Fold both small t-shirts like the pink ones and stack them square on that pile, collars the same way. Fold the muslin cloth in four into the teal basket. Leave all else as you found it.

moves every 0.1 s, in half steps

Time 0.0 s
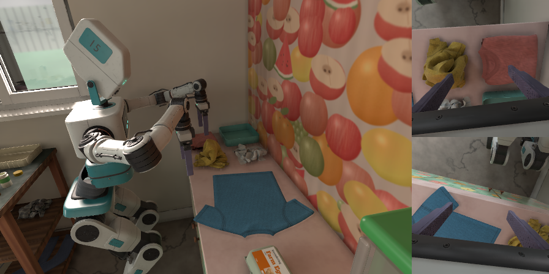C525 R474635469500600500475500597128e454578397 L489641575500600500475500597128e427598609

R500500500500500500487 L500500500500500500487
R524500508501502496500 L509498492501502496500
R559500521503504489474 L524494479503504489474e506480494
R580500528502504484500 L534492472503504486500e507474493
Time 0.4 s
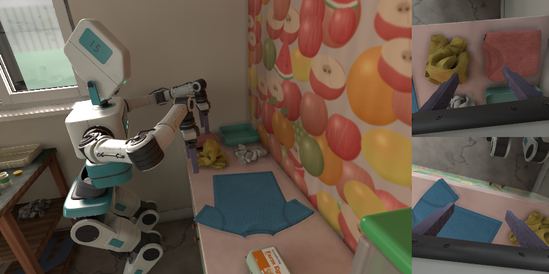C525 R482635472505600501477500597110e455578399 L493641572505600502476500597102e428596609

R587500530502504484468 L536490471502504484487
R587500530503504483500 L535492470502506484500
R587500530503506483487 L536492471503506483487
R586498528503506483500 L536490468503504483500
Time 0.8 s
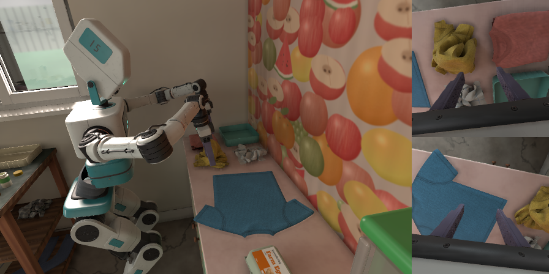C525 R501635478517599502481501598075e461578407 L501639566518598503480500598075e430594605

R587498530505504482487e516494531 L536490471503504483487
R589498529505504482500 L536492471503506483500
R587498530503504483487 L535492470502506484487
R586500528503506483500 L535492470502504484500
